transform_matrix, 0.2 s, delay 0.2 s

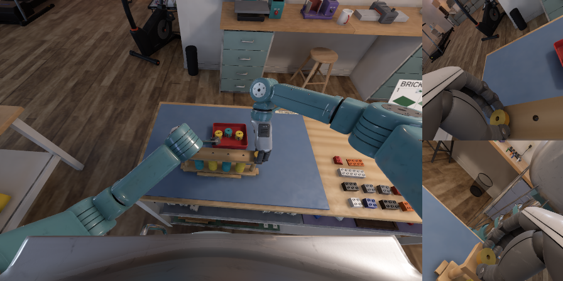R 401 -166 159, 1 0 -100, -100 5 -1, 20, tips 15 30 123, 24 65 125, 6 64 124. L 422 96 160, 0 0 -100, -89 -45 -1, 19, tips 16 -28 124, 24 -62 125, 6 -63 124. Base. Head 0 56. Camera 102 -1 687, 56 0 -83, 0 -100 0
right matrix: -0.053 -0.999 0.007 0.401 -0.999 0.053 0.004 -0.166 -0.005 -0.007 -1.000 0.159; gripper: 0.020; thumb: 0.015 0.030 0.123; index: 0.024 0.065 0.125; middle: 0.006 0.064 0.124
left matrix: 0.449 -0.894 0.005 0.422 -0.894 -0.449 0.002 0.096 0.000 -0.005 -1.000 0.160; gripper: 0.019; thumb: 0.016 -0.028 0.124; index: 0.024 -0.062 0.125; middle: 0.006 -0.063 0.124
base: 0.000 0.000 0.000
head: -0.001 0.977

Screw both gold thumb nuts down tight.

right matrix: -0.837 -0.547 0.002 0.400 -0.547 0.837 -0.004 -0.166 0.001 -0.005 -1.000 0.159; gripper: 0.004; thumb: 0.017 0.045 0.119; index: 0.023 0.058 0.123; middle: 0.006 0.057 0.122
left matrix: -0.462 -0.887 0.002 0.422 -0.887 0.462 0.005 0.097 -0.006 0.000 -1.000 0.159; gripper: 0.004; thumb: 0.017 -0.045 0.119; index: 0.023 -0.054 0.123; middle: 0.006 -0.058 0.122
head: -0.003 0.977
